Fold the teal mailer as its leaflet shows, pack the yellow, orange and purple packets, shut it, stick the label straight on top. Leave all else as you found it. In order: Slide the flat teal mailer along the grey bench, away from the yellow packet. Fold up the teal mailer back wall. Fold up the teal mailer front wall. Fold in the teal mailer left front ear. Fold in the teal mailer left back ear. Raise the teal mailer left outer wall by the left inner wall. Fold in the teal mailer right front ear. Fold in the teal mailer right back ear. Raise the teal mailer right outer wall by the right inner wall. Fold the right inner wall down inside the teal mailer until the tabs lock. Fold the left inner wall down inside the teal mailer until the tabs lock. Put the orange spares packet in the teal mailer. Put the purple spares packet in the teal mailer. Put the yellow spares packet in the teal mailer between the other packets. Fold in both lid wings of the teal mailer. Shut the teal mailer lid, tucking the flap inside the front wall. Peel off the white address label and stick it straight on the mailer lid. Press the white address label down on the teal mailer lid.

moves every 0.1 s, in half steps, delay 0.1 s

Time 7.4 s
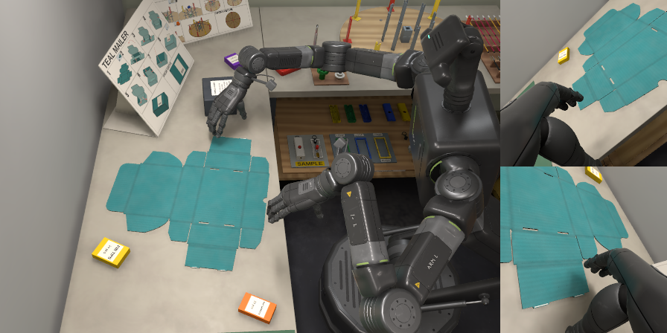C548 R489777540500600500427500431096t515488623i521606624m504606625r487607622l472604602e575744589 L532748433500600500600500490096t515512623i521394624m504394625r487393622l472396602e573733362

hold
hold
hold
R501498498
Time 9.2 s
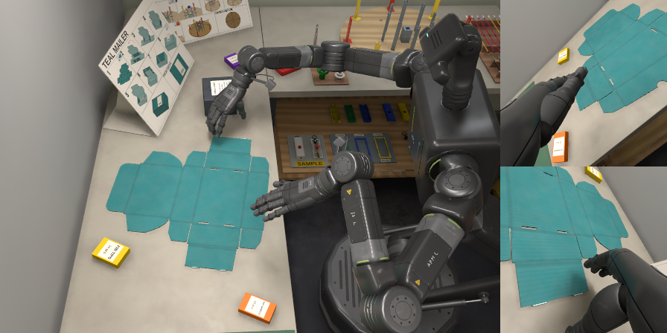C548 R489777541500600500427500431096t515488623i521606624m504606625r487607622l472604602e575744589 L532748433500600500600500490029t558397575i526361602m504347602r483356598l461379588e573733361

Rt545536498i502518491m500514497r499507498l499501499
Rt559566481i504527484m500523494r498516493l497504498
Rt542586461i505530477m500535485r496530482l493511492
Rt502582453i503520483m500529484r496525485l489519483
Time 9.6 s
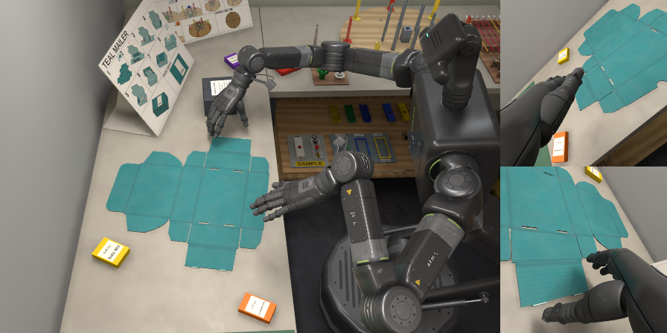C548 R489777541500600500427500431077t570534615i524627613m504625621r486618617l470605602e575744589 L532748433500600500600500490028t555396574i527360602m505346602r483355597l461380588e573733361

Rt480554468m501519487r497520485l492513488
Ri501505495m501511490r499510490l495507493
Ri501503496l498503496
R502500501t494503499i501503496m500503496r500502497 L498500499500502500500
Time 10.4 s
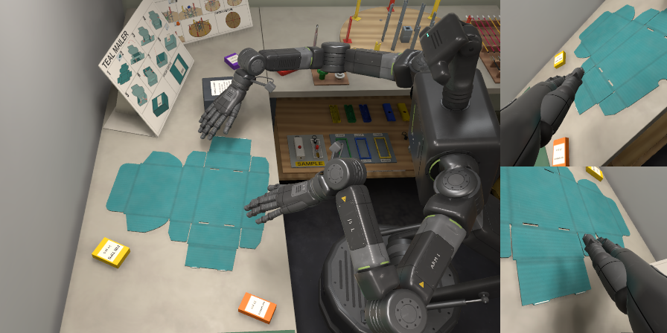C548 R489783541500600500427500431030t555604575i527644596m505653602r483645597l460622586e576748589 L524752430501600499597499477028t555396574i527360602m505346602r483355597l461380588e579735358

R502538501i500500499 L416544468501540503500
R502514501i500501498 L415546469501542503500
Ri500500499 L414546471502542501500
Ri500499501 L411550472502542501500
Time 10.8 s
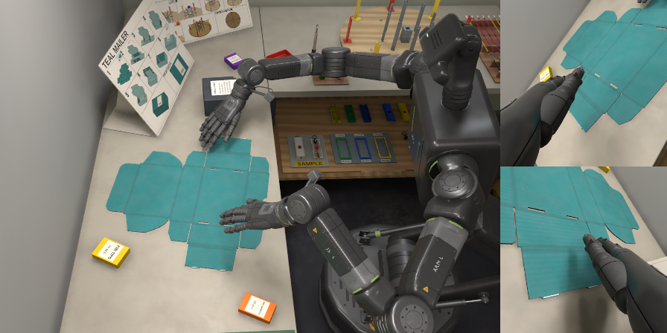C548 R489789541500600500428500431030t555604575i527644596m505653602r483645597l460623585e576750588 L507761424501600499587499450028t555396574i527360602m505346602r483355597l461380588e579739359

L410552473501540503500
L412554474501540503500
L413554477501540503500
L414560478499540502500
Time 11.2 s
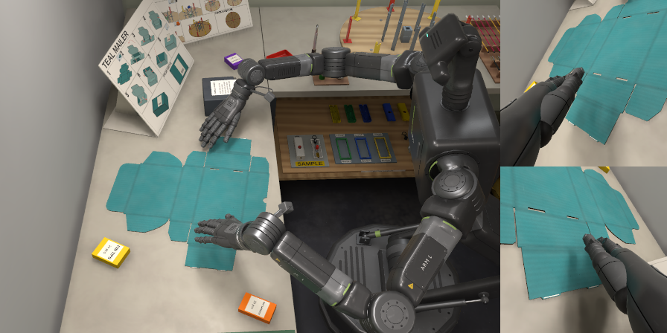C548 R489789541500600500427500431029t555604575i527643597m505653602r483645597l460623585e576750588 L489773418501600501569500428028t555396574i527360602m505346602r483355597l461380588e570744368

L429574485499530502500
L446586491499516502500
R503506499 L470572495498506503500
R503516499 L489546498
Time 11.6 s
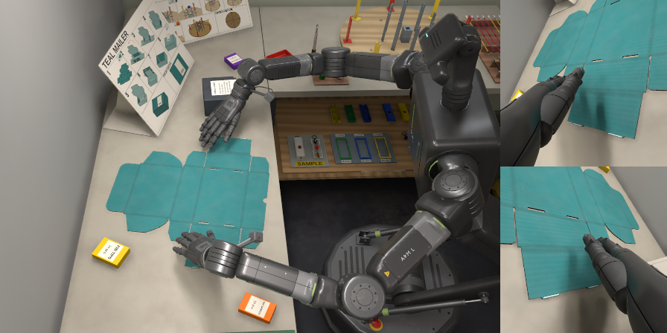C548 R489790541500600500427500431029t555604575i527643597m505653602r483645597l460623585e577750588 L475788416501600501555500417028t555396574i527360602m505346602r483355597l461380588e561748379

R503524499 L500526500
R502524501 L502522501
R502516501 L502512501
L503506499
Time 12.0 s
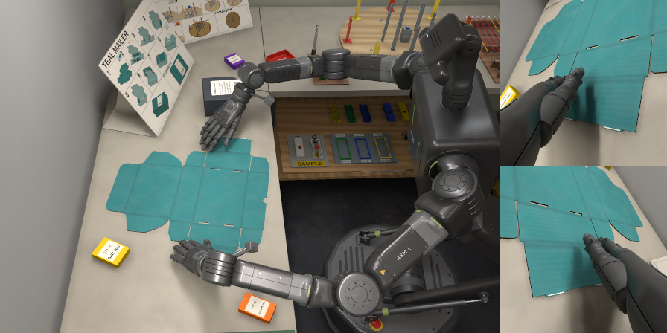C548 R489794541500600500427500431030t555604575i527643597m505654601r483645597l460623585e577752588 L474794416499600500555501417028t555396574i527359600m505346602r483355597l461380588e561750380

Li500497496
Rm500498502
Li500497496
R513500499501498498500m499498503 L514500500i500497496
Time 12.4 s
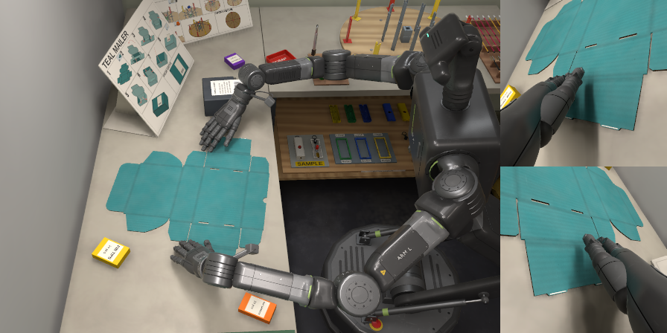C548 R489794541499600499427499431030t555604575i527643597m505654600r483645597l460623585e577752588 L475794415499600501555501416029t555396574i527358599m505346601r483355597l461380588e562750380

R534500496501496498500 L539500499498496499500i500497495m499501501e530500465
R552500493501492498500 L563500495498494499500
R559498493501490498500m501497504 L575498494499494497500i501498495
R559498493501490498500m502497504 L575498494499494497500m500502502
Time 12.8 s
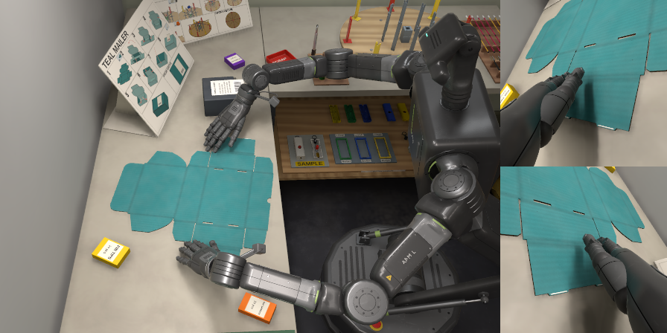C548 R495794540499600499430499429030t555604575i526644596m503655600r483645597l460623585e582753592 L482795415499600501557501418030t555396574i526356597m504346601r483355597l461380588e570751371

R559500493501490498500 L573498494499494497500i501498496m501502502
R559500493501490498500m502497504 L570498495498494499500i501501501m501502503
R558498492501490498500m503496504 L570498495498494499500i500501503
R558498492501490498500m503495505e527492524 L570498495498494499500i500502504m502502503
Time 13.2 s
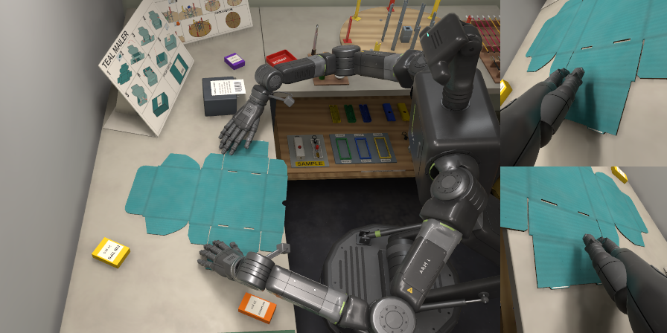C548 R507794539499600499434499425030t555604575i527643597m503654601r483645597l460623585e589753598 L496794414499600500561501421031t555396574i527355594m503346601r483355597l460379588e582749361

R559500490502490497500m503495505 L571498493499494497500
R550500492502492497500m503498502 L570498495501494498500i500501501m502501502
L571498496501494498500m503501501
Rm504499501 L570498495498496499500
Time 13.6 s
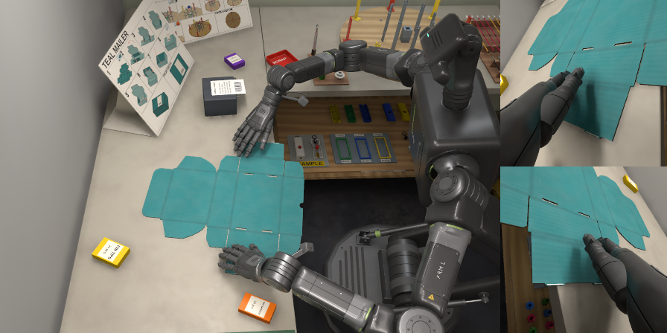C548 R517794537499600500438499421029t555604575i527643597m503653603r483645597l460623585e594752602 L510794412499600501565501424030t555396574i527357597m503346602r483355597l460379588e593744353

R503502499 L567498496498496499500
R503502499501498498500 L557498496499496497500m502502501
L532498499m502502502
L512498500
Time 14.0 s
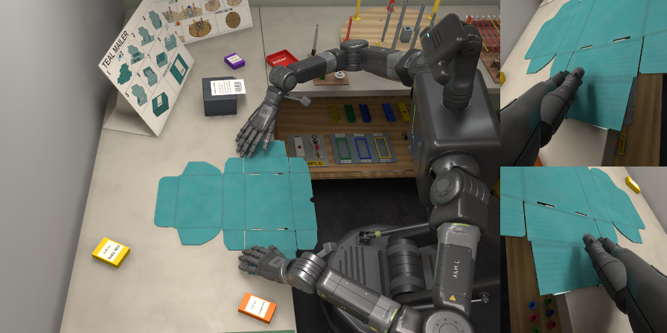C548 R517794537499600500439499421030t555604575i527643597m505654602r483645597l460623585e594752602 L523794411500600500568500426029t555396574i527357597m505347602r483355597l460379588e601736348

R502500501501498498500 L502500501500500500500m500502503
Lm500502502
hold
R504496498 L498496499500502500500
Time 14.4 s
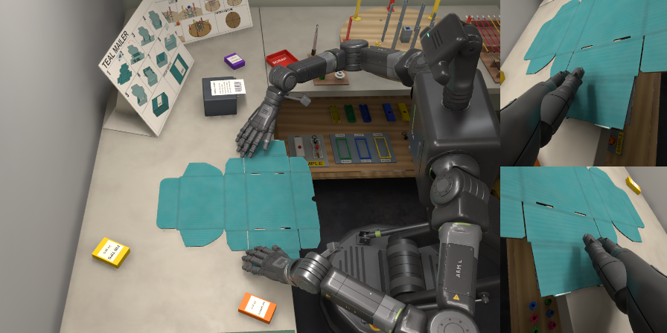C548 R517794537500600499439499421030t555604575i527643597m505654601r483645597l460623585e594752602 L523794411500600501568501426029t555396574i527357597m505347602r483355597l460379588e601736348

R507476481498502506500m501497503 L474484495504510505500
R514454459494506513500 L443470492510518511500m499502502
R521462430491506518500m499500500 L419472489515524514500m499499500
R526492407491506518500m499502498 L406486487515524517500m499498499e445550534
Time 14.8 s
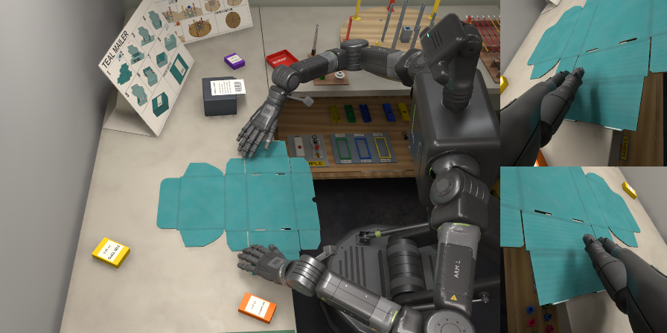C548 R519789532494600497437494423028t555604575i527643597m506651604r483645597l460623585e595752602 L515791410495600505561507421028t555396574i527357597m505349604r483355597l460379588e597741351

R529514395491506518500m499502498 L403502488515524517500
R529516395491508518500m499501499 L402510489514524516500m500500499
R530516394491508518500 L404518491514524516500
R530518394491508518500 L407524493515524517500
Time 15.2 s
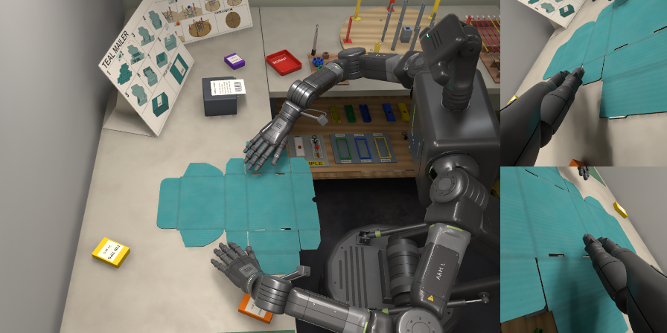C548 R524791511482598492435481426029t555604575i527643597m505653602r483645597l460623585e593763594 L495792409487598518545522414029t555396574i527357597m504348604r483355597l460379588e583752362

R526516400491506518500 L418532498514522516500m500501500
R522514410492506516500 L431540503512520515500m500501500
R522514410492506516500 L449536505507516512500m500497495
R524516404492508516500 L475520505503508507500
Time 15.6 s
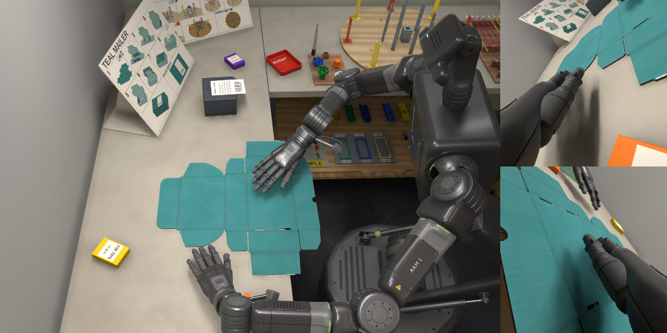C548 R528794491470595487434470431029t555604575i527643597m504653602r483645597l460623585e592777581 L479799409481593530529535411026t555396574i527357597m505352609r483355597l460379588e566756378

R525524402493508519500
R522540410493506519500
R515544431494504520500e539548439
R503530466495502523500e538530470
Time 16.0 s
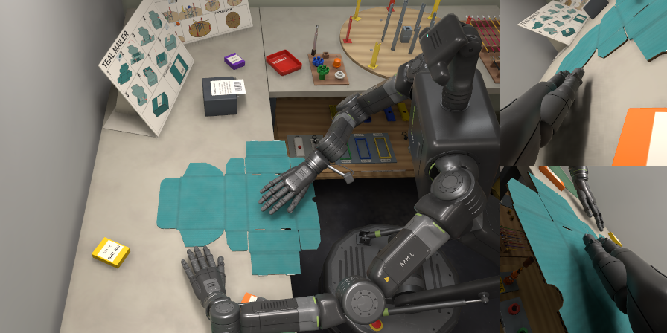C548 R532801471459590484435458436029t555604575i527643597m504653602r483645597l460623585e598789564 L477800409480593531526536410028t555396574i527357597m504350606r483355597l460379588e565756379

R494512494497502527500e534518491 Lm500501500
R492506505499502528500 Lm500497496
R491506503500500529500 Lm500496495
R491504503499500528500
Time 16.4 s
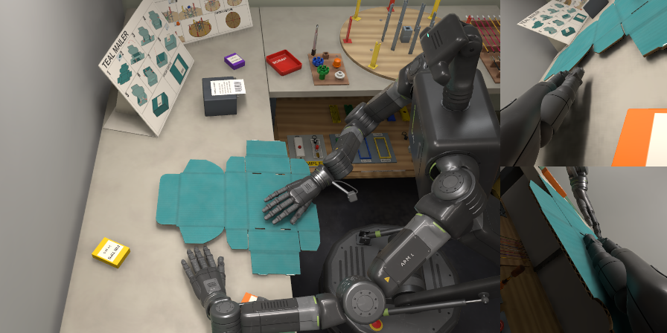C548 R530803469443580482443446438029t555604574i527643597m504653602r483645597l460623585e605793563 L477800409480593531526536410027t555396574i527357597m505351608r483355597l460379588e565756379

R491504503499500528500
R491504503500500529500
R492504505501500524500 L500496519
L498496556502504501500
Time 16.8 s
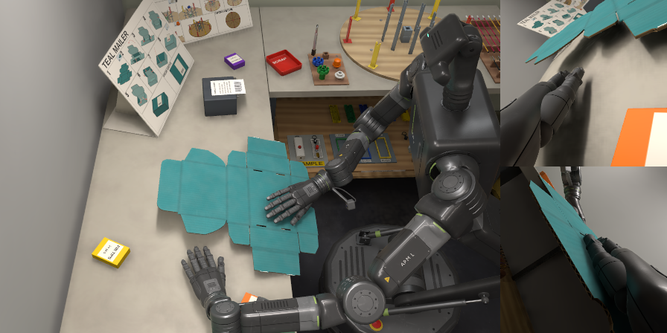C548 R528803469429568481455436438029t555604574i527643597m504653602r483645597l460623585e613796560 L477800409480593531526536410028t555396574i527357597m504350606r483355597l460379588e565756380

R498500503 L498498589502506501500m500501500
L497498600502506501500m500497496e489512524
Rt502499501 L497498600502506501500m500496495e487510527
L497496598502508501500e483508534
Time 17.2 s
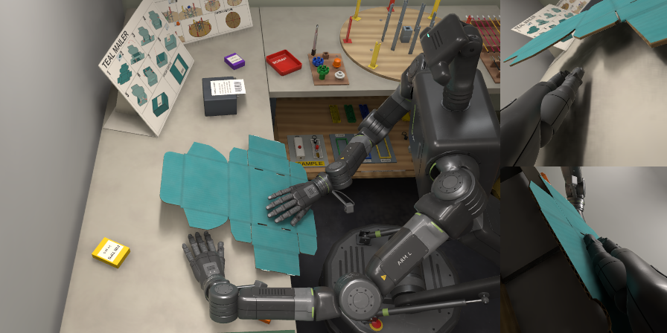C548 R528804469427566481457434438029t555604574i527643597m504653602r483645597l460623585e614796560 L476800426481593533523537410027t555396574i527357597m505351608r483355597l460379588e563759384

L498498584
L499498547l500498497
Rt502498501
L503496499m500501500
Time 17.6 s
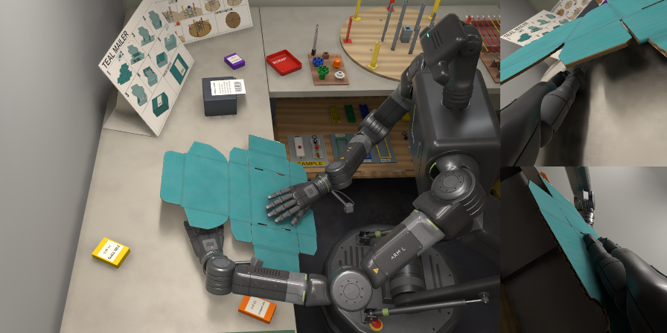C548 R528804469427566481457434438029t556604574i527643597m504653602r483645597l460623585e614796560 L475801440482592534520537409028t555396574i527357597m504350606r483355597l461379588e561760389

Lm500497496
Rt501499501
hold
Rt501499501
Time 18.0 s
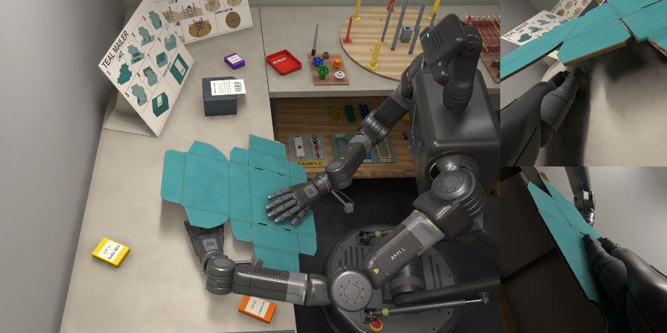C548 R528804469427566481457434438029t556604574i527643597m504653602r483645597l460623585e614796560 L475800439482592534520537409028t555396574i527357597m504350607r483355597l461379588e561760388

hold
L502496504
hold
Rt502499502 L503496502
hold
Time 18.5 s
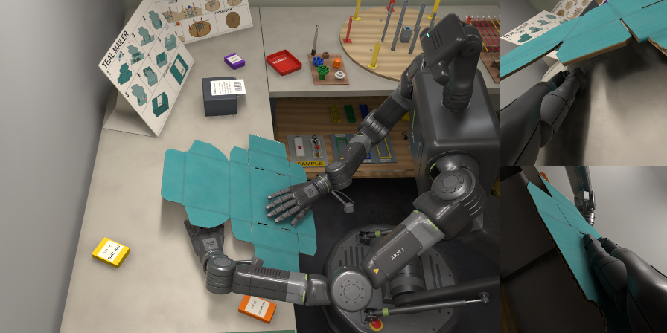C548 R528804469427566482457434438030t556604574i527643597m504653602r483645597l460623585e614796560 L476800440482592534520537409028t555396574i527357597m504350606r483355597l461379588e561760388

hold
hold
hold
R506498502500500488500 L501494506501502498500
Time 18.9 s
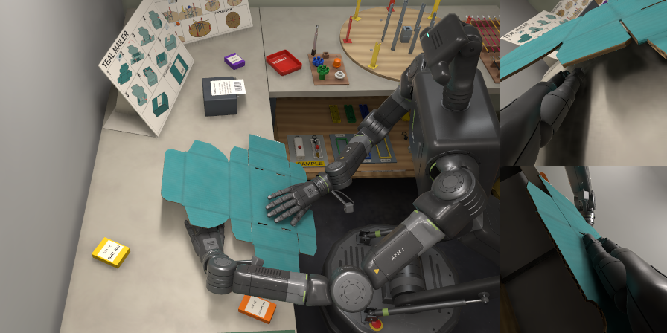C548 R528804469427566481457434438029t556604574i527643597m504653602r483645597l460623585e614796560 L476800440482592534520537409028t555396574i527357597m504350606r483355597l461379588e562760388

R511496502500500474500 L502490508502504494500
R511494502503500466500t501499501 L502486511502504494500
R512498503504498464500 L503486509502504494500
R512498503501496465500e445472519 L505488510502504494500
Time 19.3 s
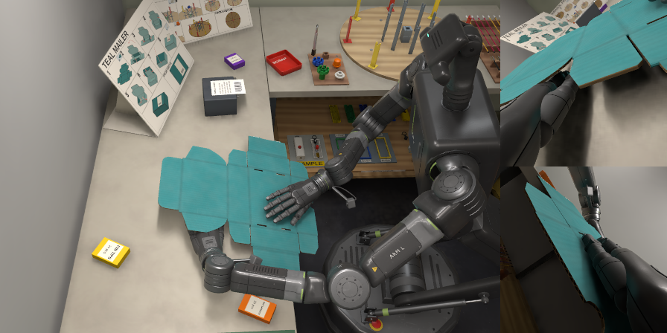C548 R530804469439577482446443438030t557603575i527644596m504653602r483645597l460623585e606793563 L476799441486592535519538409028t555396574i527357597m504350606r483355597l461379588e560759390

R511500505499494464500 L504488512500504493500
R508502505502494463500t499501499r500500501 L504486512500504493500
R508504505503494462500 L505482510502504494500
R507506504503494462500 L516476508500504496500
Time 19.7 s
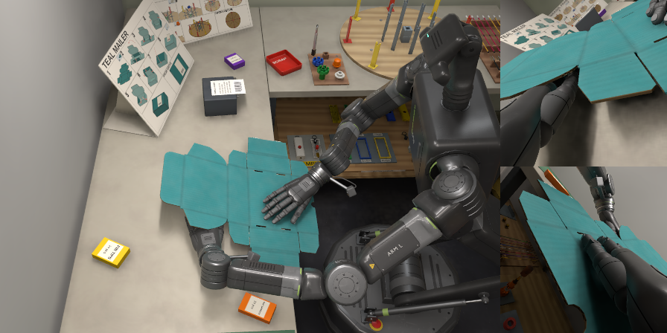C548 R532803469459589479437456436033t557603575i526645594m504656598r483647595l460623585e596787567 L477797443491593536519538409028t555396574i527357597m504350606r483355597l461379588e558757392

R504508505503494462500i501497504m501496505r499499502 L527466506501504498500
R502510504504496472500 L537462505500506500500
Ri501496505m502495507r499497504 L539464506500510500500
Ri500495505m502494507r499496504 L541468507500516500500
